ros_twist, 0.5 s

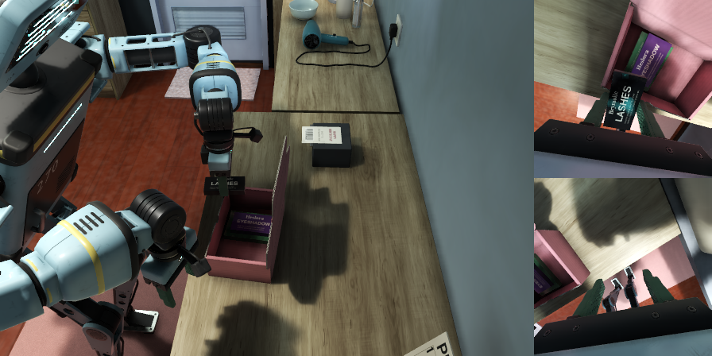R 475 -243 151, 1 0 -100, -26 -96 -1, 67. L 489 66 129, 0 -1 -100, 17 -99 1, 48. Base. Camera 746 -685 914, -14 70 -70, 99 17 -3

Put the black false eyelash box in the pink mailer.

right_twist: {linear: {x: 0.000, y: 0.000, z: 0.000}, angular: {x: 0.00, y: 0.00, z: 0.00}}
right_gripper: {position: 0.067}
left_twist: {linear: {x: 0.099, y: -0.193, z: -0.026}, angular: {x: 0.00, y: 0.00, z: -0.27}}
left_gripper: {position: 0.035}
cmd_vel: {linear: {x: 0.000, y: 0.000}, angular: {z: 0.000}}
